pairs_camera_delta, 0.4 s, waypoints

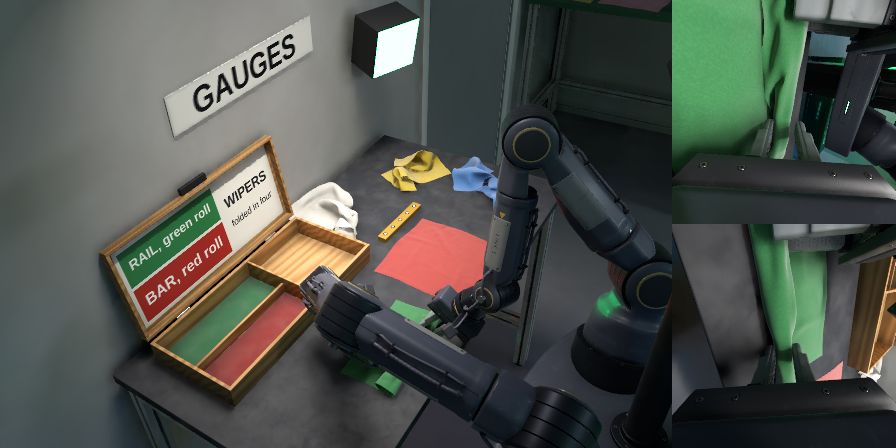R 206 228 1377, -45 44 78, -70 -71 -1, 22. L 122 291 1304, 69 72 0, 46 -44 -77, 29. Base. Camera 1068, -7 -79 -62

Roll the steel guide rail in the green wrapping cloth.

R: position x=-1 y=-1 z=+0 rotation rx=-1.1 ry=+1.2 rz=-0.6 grip=-6 | L: position x=-10 y=-10 z=-1 rotation rx=+1.1 ry=-0.6 rz=+0.8 grip=+12
